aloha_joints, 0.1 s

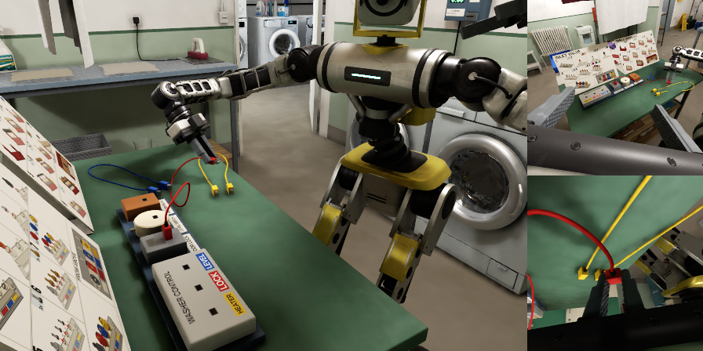R joints -3 71 5 102 -67 98 89, 315 -341 65, -17 63 -75, -96 -27 -1, 19. L joints 25 70 65 135 -49 92 4, 210 257 425, 68 -67 -31, -74 -61 -30, 110. Torso joints 325. Base. Camera 918 472 461, -64 -64 -41, -70 71 -1
[0.437, 1.220, 1.140, 2.364, -0.858, 1.608, 0.077, 1.00, -0.046, 1.231, 0.079, 1.782, -1.177, 1.707, 1.551, 0.17, 0.325, 0.000, 0.000, 0.000]

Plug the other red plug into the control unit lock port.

[0.437, 1.219, 1.140, 2.364, -0.858, 1.608, 0.077, 1.00, 0.164, 1.214, -0.063, 1.891, -1.202, 1.679, 1.607, 0.00, 0.325, 0.000, 0.000, 0.000]
